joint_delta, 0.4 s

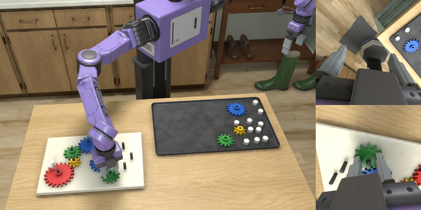R joints 117 81 54 62 -51 -101 25, 440 -673 920, 0 0 -100, -25 -97 0, 33. L joints 147 20 30 78 -3 -96 53, 556 211 1125, 0 0 -100, 0 -100 0, 94. Torso joints 731. Base. Camera 1094 -1007 1912, -55 48 -68, 66 75 -1

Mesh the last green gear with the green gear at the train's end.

R541504557592516388673502 L499500500499500501499500 B500500500
